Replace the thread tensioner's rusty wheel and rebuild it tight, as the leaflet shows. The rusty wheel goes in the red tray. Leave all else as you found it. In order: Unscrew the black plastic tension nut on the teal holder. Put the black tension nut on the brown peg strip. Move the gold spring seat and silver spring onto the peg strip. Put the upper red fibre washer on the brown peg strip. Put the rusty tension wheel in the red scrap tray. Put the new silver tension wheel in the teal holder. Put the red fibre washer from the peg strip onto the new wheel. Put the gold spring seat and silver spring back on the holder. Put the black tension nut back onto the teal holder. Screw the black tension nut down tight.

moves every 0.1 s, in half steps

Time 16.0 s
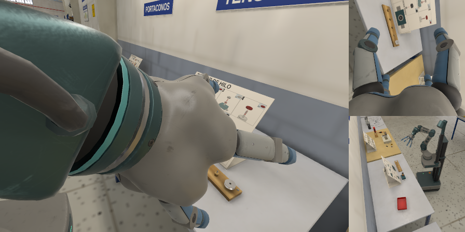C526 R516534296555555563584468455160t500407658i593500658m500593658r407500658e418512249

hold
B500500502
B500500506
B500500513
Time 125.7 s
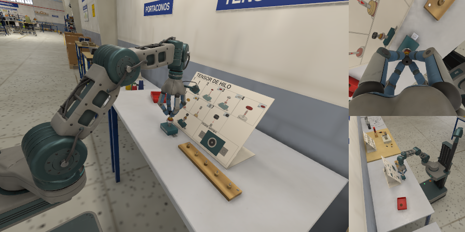C526 R506578418500600500407500464021t500480656i520500657m500520656r480500657e464521361

Ri485498493r515498493
Ri486498493r514498493
Rt500507497i487498494m500486493r514498493
R501502502500504500500t500506497i488498494m500487493r513498494
R501502502500522500500i488498494r513498494
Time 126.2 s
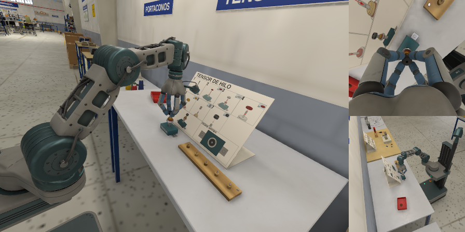C526 R506578418500600500405500467021t500480656i520500657m500520656r480500657e464522361

R500502500500546500500i488498494m500487494r512498494
R500502500500574500500i487498493m500486493r513498493
R501502502500598500500t500508497i486498493m500485493r515498493
R501502502500610500500i485498493m500484492r516498492
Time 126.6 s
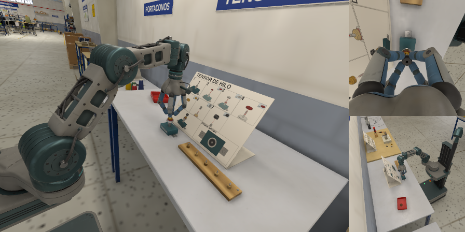C526 R506578418500600500403500525021t500480656i520500656m500520656r480500657e463521361

R501502502500612500500t500509496i484498492m500483491r516498491e495506504
R501502502500612500500i484497492r516498492
R500502500500612500500t500508497i485497493m500484492r515497493
R500502500500612500500i485497493r515497493e495480504
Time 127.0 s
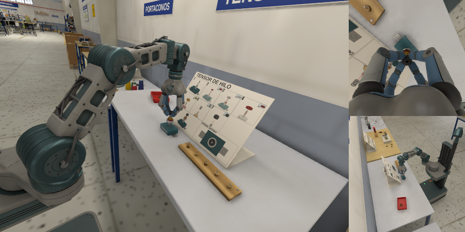C526 R506578418500600500452500588021t500480657i520500656m500520656r480500657e461522362

R500502500500610500500i485497493r515497493
R501502502500610500500i486497493m500485493r515497493
R500502500501610502500t500507497i486497494m500486493r514497493e501494502
R500502500501610502500i487497494m500487494r513497494
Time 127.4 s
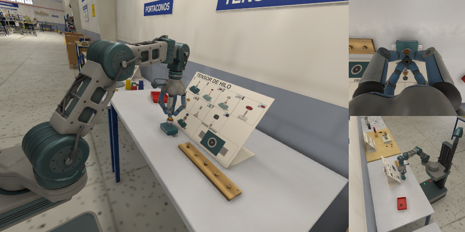C526 R506578418500600500531500595021t500480657i520500657m500520656r480500657e461519362

R500502500501610502500t500506497i488497494r513497494
R500502500500610500500i488497494m500488494r512497494
R501502502500610500500i488497494r512497494e500498500
R501502502500610500500t500507497i488497494m500487494r513497494
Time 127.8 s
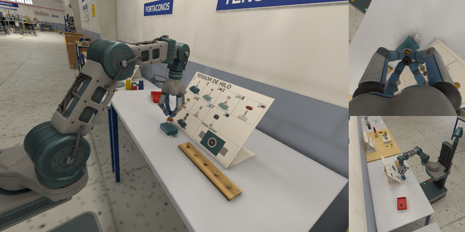C526 R506578418500600500590500543021t500480656i520500656m500520656r480500657e461519362

R500502500500610500500t500508497i487497494m500486493r515497493e499498498
R500502500500610500500i486497494m500485493r515497493e499496498
R501502502500610500500i486497494r515497493
R501502502502610499500i486497494m500486493r515497493
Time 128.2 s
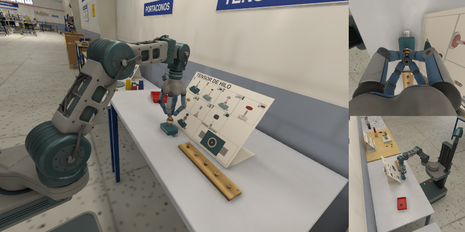C526 R506578418500600499593500464021t500480657i520500657m500520656r480500657e461518363

R500502500502610499500t500507497i487497494r514497493e500500496
R500502500500610500500t500506497i488497494m500487493r513497493
R501502502500612500500i488497494m500488494r512497494e500498500
R501502502500612500500i489497494r512497494e499498498
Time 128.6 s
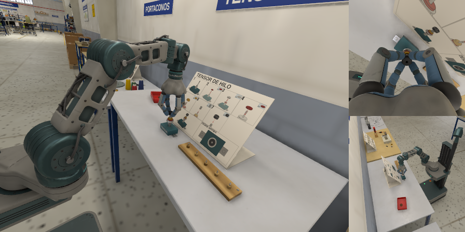C526 R506578418500600500537500407021t500480656i520500657m500520656r480500657e461518362

R502502499500610500500t500507497i488497494m500487494r513497494e504508498
R503502501500610500500t500508497i486497493m500486493r515497493
R501502502502610499500i485497493m500484492r516497492e494526516
R501502502502610499500i485497493r516497492
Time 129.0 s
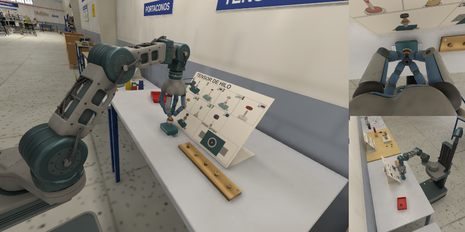C526 R506578418500600500468500405021t500480656i520500656m500520656r480500657e461521364

R500502500500604500500i486497493m500485492r516497492e493504534
R501502502498566501500i487497494m500486493r514497493
Rt500507497i487497494r514497493
R500502500499502498500i488497494m500487494r513497494
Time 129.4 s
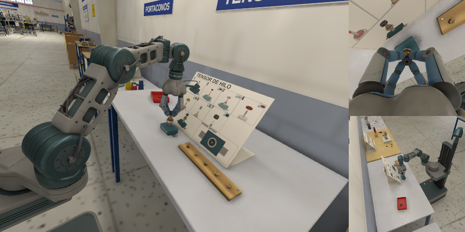C526 R506578418499600500427500432021t500480657i520500657m500520656r480500657e460522368

R500502500499500498500t500505498i488497495r513497494
Ri488497494m500488494r512497494
Rt500504498i491498496m500491496r509498496
Rt500502500i497499499m500497499r503499499
R501502502500494500500t500499500i501500500m500501500r499500500
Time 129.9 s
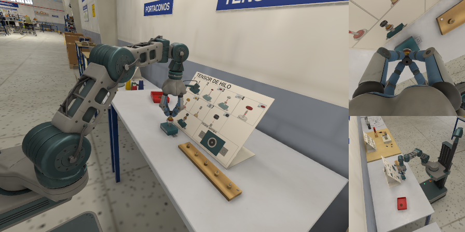C526 R506578418500600500427500432022t500480657i520500657m500520656r480500657e460522368

R501502502500476500500t500497500i503500500m500503500r497500500
R500502500500454500500t500495500i505500500m500505500r495500500
R502500499500424500500t500493500i507500500m500507500r493500500
R500498500500402500500
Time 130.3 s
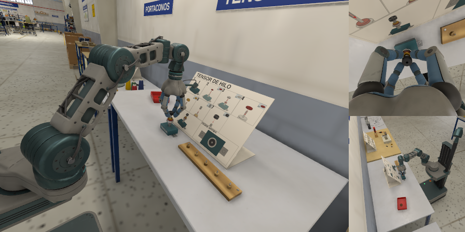C526 R506578418500600500445500417030t500476657i525500657m500525657r476500657e460522366

R500498500500392500500
R500498500501390502500
R502498499501390502500
R502498499500390500500
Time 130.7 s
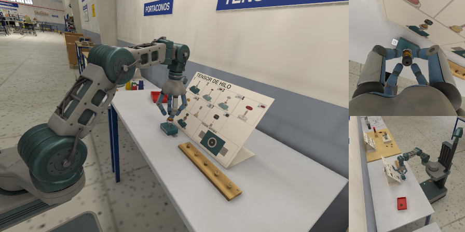C526 R506579418500600500532500405039t500471657i529500657m500529657r472500657e461522363

R502496499500392500500
R501496502500392500500e499486498
R502498499500392500500e494480501
R498500501500390500500
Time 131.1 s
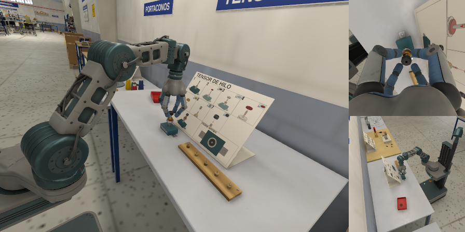C526 R506578418500600500590500457039t500471657i529500657m500529657r472500657e461519362

R500500500500390500500
R502498499500390500500e500500500
R500500500500390500500
R498500501500390500500
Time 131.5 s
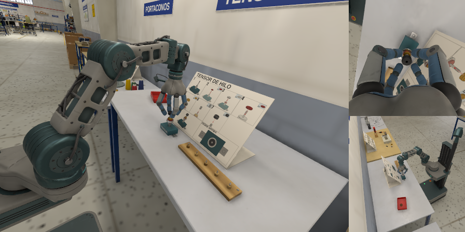C526 R506578418500600500593500537039t500471657i529500657m500529657r471500657e461519362

R500500500500392500500
R500500500500392500500
R500502500500390500500
R500502500500390500500
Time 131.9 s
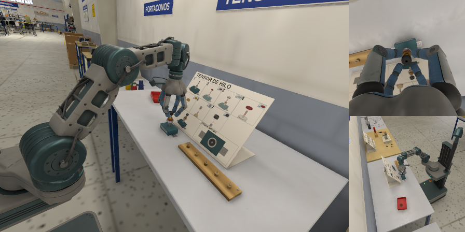C526 R506578418500600500537500593039t500471657i529500657m500529657r471500657e464522361

R499500498500392500500
R500500500500392500500
R500502500500390500500
R500502500498390501500
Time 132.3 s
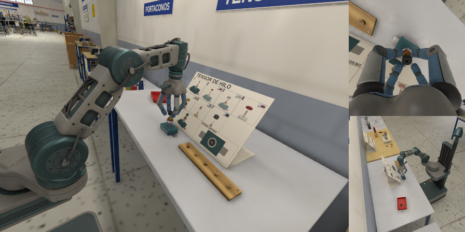C526 R506578418500600500458500591039t500471657i529500657m500529657r471500657e467522362

R500500500498392501500
R500500500500392500500
R500500500500390500500
R500500500500390500500
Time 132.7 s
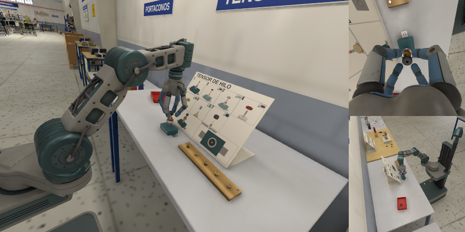C526 R506578418501600500409500542039t500471657i529500657m500529657r471500657e470522364

R499500503498392501500
R500500500498400501500e501498506
R500500500500436500500
R498500496500476500500
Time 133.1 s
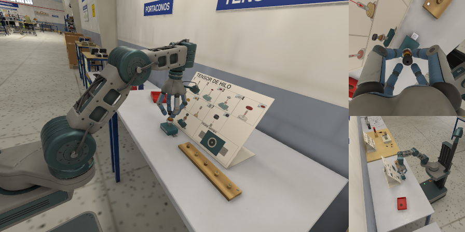C526 R506578418500600500406500466039t500471657i529500657m500529657r471500657e471522366

R500500500
hold
hold
Rt500504500i496500500m500496500r504500500
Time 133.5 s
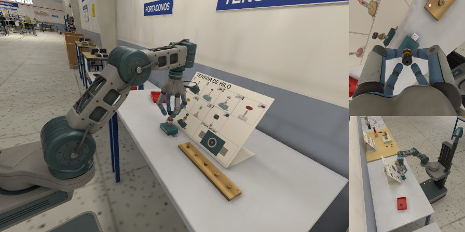C526 R506578418500600500407500464039t500472657i529500657m500529657r472500657e471522366

Rm500491500
Rt500504500i496500500m500496500r504500500
R500500500500502500500t500504500i496500500m500496500r504500500
R500500500500504500500t500504500i496500500m500497500r504500500
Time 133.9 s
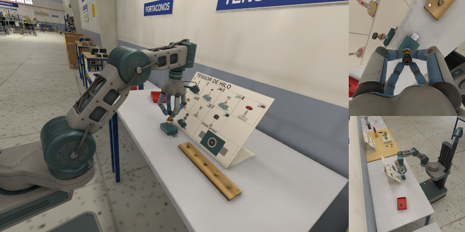C526 R506578418500600500406500465027t500477657i524500657m500523657r477500657e471522366

R500500500500510500500i496500500
R500500500500532500500t500504498i493500497m500493497r507500497
R500500500500558500500t500509495i485500492m500484492r515500492
R500500500500582500500t500511494i481500490m500480489r519500490
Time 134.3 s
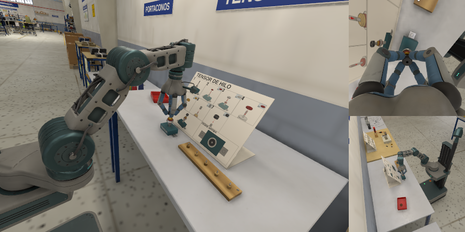C526 R506578418500600500400500495021t500481656i520500656m500521656r480500656e471522365

R500498500500600500500
R500498500502608499500t500511494i480500489m500479488r520500489
R500498500502608499500t500512494i479500488m500478488
R500498500500608500500m500477487r521500488
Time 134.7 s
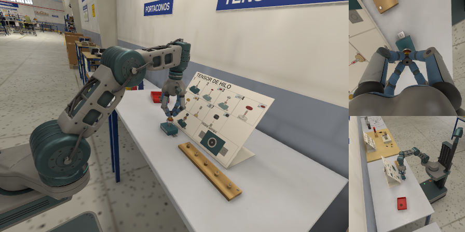C526 R506578418500600500426500567020t500481655i520500656m500520656r481500656e468522363

R500498500500608500500i478500488
R500496500500608500500
R501496502500608500500
R499498503499608498500
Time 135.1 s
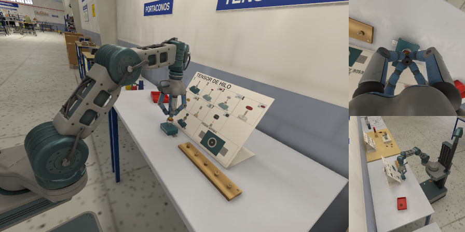C526 R506578418499600500497500600020t500481655i520500656m500520656r481500656e465521361

R499498503499608498500
R501498502500606500500
R501498502500606500500e488500503
R501496502501608497500
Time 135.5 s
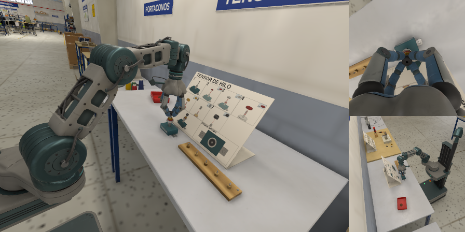C526 R506578418500600500570500572020t500481655i520500656m500520656r481500656e463521361

R501496502502608499500
R501498502500608500500e494484505
R501498502500608500500
R501498502500608500500e497486499
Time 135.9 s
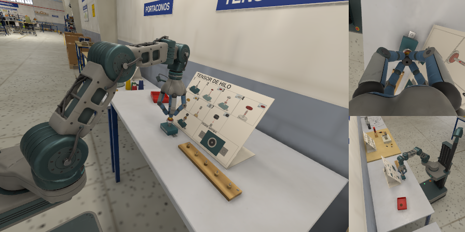C526 R506578418500600499600500500020t500481655i520500656m500520656r481500656e461520362

R503498501502608499500
R503498501502608499500e500494500
R503498501500608500500
R503498501500608500500e500498500
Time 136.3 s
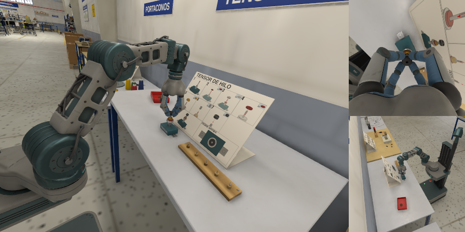C526 R506578418500600499569500428020t500481655i520500656m500520656r480500656e461519362

R502498499502608499500
R502498499502608499500e499494498
R502498499500608500500
R502498499500608500500e503516501
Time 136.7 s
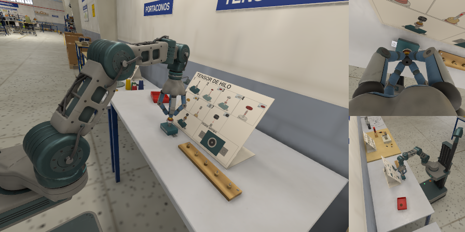C526 R506578418500600499497499400020t500481655i520500656m500520656r481500656e461519362

R502498499502608499500
R502498499500608500500e494516525
R500498500500602500500e490506537
R500498500500564500500
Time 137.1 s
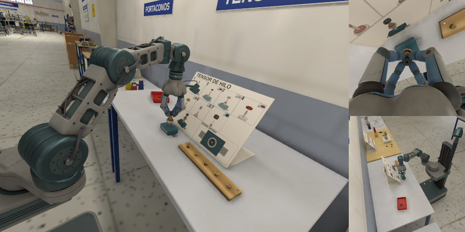C526 R506578418499600501429500429020t500481655i520500656m500520656r480500656e460523366

R500498500499522498500
hold
hold
Rt500506498i489500495m500488495r511500495
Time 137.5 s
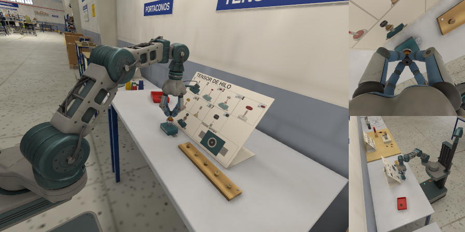C526 R506578418500600500427500432020t500481655i520500656m500520656r480500656e460522367

R500498500500496500500t500501500i501500500m500501500r501500500e500496509
R500498500500476500500t500498500i502500500m500502500r498500500e500496509
R500498500500452500500t500496500i504500500m500504500r496500500
R499500498500424500500t500496499i503500499m500503499r496500499
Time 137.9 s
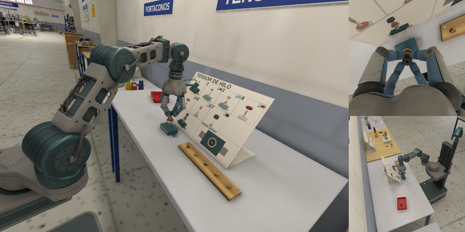C526 R506578418500600500440500420026t500478656i523500656m500524657r478500656e460522368

R499500498500404500500t500497500
R500500500500392500500t500497500i503500500m500502500r497500500
R500500500500390500500t500497501i503500501m500503501r497500501
R500498500500390500500t500497501i503500501r497500501
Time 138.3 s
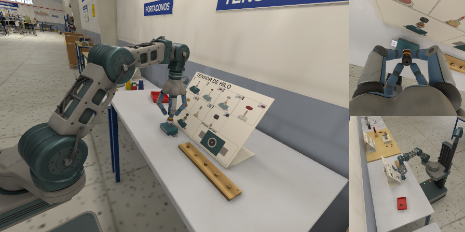C526 R506579418500600500522500402034t500474656i526500656m500527657r474500656e460521364

R500498500500392500500t500497501r497500501
R503498501501392502500t500498501i502500501m500502501r498500501
R503496501501390502500
R502496499500390500500e500490496
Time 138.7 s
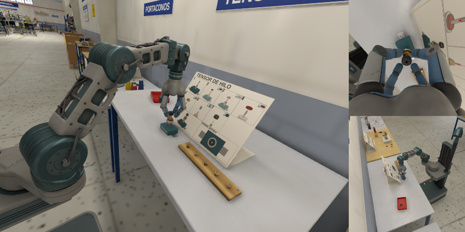C526 R507578418500600500586500449038t500471657i528500657m500529658r471500657e462521362

R500498500500392500500
R498500501500390500500
R502502499500390500500e497498499
R501500497500392500500
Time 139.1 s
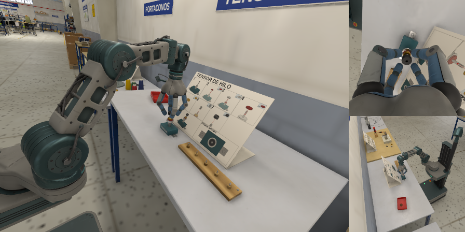C526 R507578418500600500599500517039t500471657i529500657m500529658r471500657e461519362

R499500503500390500500
R500498500500390500500e501500502
R499500498500390500500
R499500503500390500500e500504500
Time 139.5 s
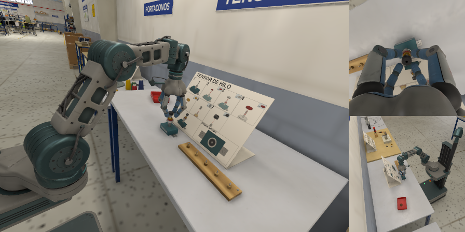C526 R506578418500600500555500583039t500471657i529500657m500529658r471500657e461519361

R500500500500392500500
R500500500500392500500
R500500500499390498500
R502500499500390500500
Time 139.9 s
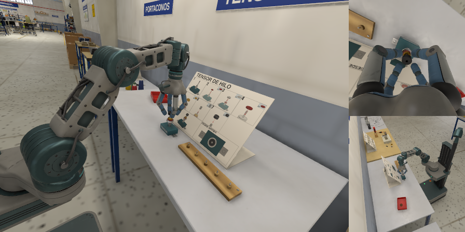C526 R506578418500600500468500595039t500471657i529500657m500529658r471500657e464522361

R500502500500390500500
R499502503500390500500
R499500498500392500500
R499500498500392500500
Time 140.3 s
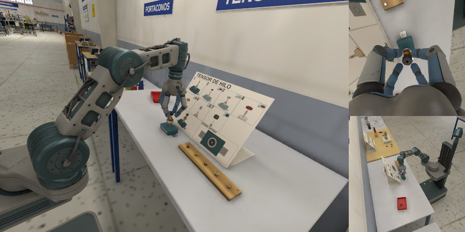C526 R506578418500600500409500542039t500471657i529500657m500529658r471500657e467522362

R500500500498392501500
R500500500498392501500
R500500500501398502500
R500502500501436502500
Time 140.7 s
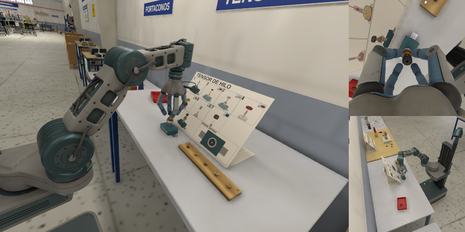C526 R506578418500600500405500468039t500471657i529500657m500529658r471500657e470522364

R500500500500476500500
hold
hold
Rt500505500i495500500m500494500r505500500
hold
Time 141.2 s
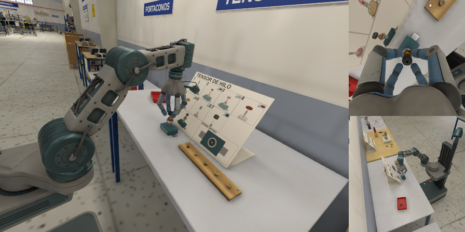C526 R506578418500600500407500464036t500472657i528500657m500528658r472500657e470522365

R500500500500502500500t500505500i495500500m500494500r505500500
Rt500505500i495500500m500495500r505500500
R500500500500504500500t500505498i491500497m500491496r509500497
R500500500500512500500t500511494i482500491m500481490r518500491
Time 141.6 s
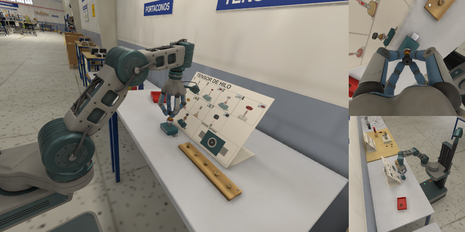C526 R506578418500600500406500465024t500479657i522500657m500522658r479500657e470522365

R500500500500532500500t500511494i481500490m500480489r518500490
R500500500500556500500t500505497i489500494m500487494r510500495
R500498500500582500500t500508496i484500491m500482491r515500492
R500498500500600500500t500510495i482500490m500481490r517500491
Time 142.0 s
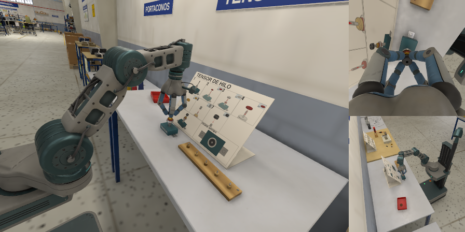C526 R506578418500600500400500504021t500480656i520500656m500520657r480500656e469522364

R500498500500608500500t500511494i480500489m500479488r519500489
R500498500500608500500t500512494i479500489m500478488r520500489
R500498500500608500500i479500488
R500498500499608498500t500512494i478500487m500477487r521500488
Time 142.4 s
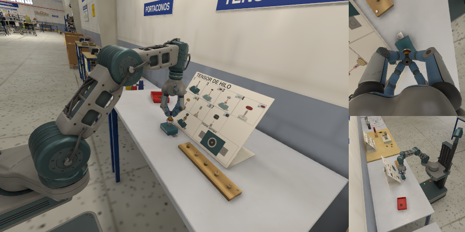C526 R506578418499600500433500574021t500481655i520500656m500520657r481500656e466521362

R501498502499608498500
R501498502500608500500
R501498502500608500500
R501498502499608498500t500513494i477500487m500476487e487504501
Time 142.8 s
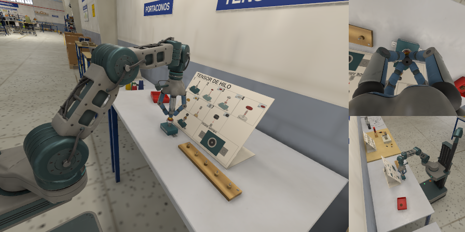C526 R506578418499600500507500600020t500481655i520500656m500520656r481500656e463521361

R501498502499608498500e494512501
R501498502500608500500
R501498502500608500500
R501498502502608499500t500512494i478500488m500478487
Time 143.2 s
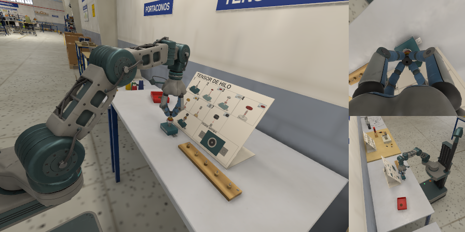C526 R506578418499600499577501564020t500480656i520500656m500520656r481500656e462522363

R501498502501606497500e492470497
R501498502499606498500e497462493
R501498502500608500500i479500488m500479488r520500489e499478498
R503498501502608499500
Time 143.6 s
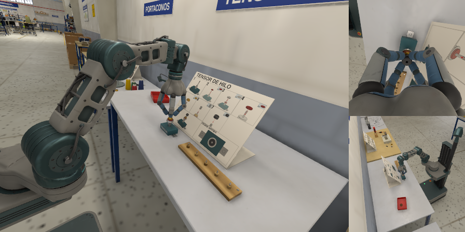C526 R506578418500600499599500490020t500480656i520500656m500520656r481500656e461518362

R501498502502608499500e499498498
R501498502502608499500
R503498501500608500500e499494503
R502498499500608500500
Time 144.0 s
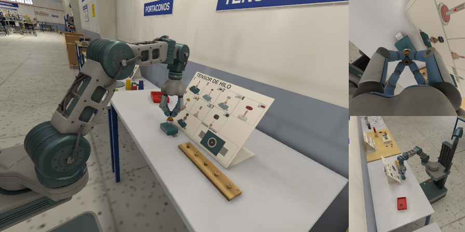C526 R506579418500600500562500422020t500481656i520500656m500520656r480500656e461518362

R502498499500608500500
R502498499502608499500e505514498
R502498499502610499500e503528501
R502498499500610500500
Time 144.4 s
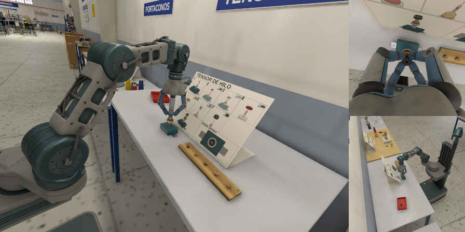C526 R506579418500600500487500401020t500481655i520500656m500520656r480500656e461521362

R501498502500608500500e492510532
R500498500500600500500
R500498500499562498500
R500498500499522498500
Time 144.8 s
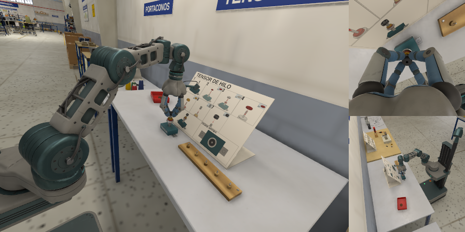C526 R506579418499600500428500431020t500481655i520500656m500520657r480500656e460523367

hold
R500498500
Rt500508496i484499492m500483491r516499492
Rt500503499i495500498m500494498r505500498
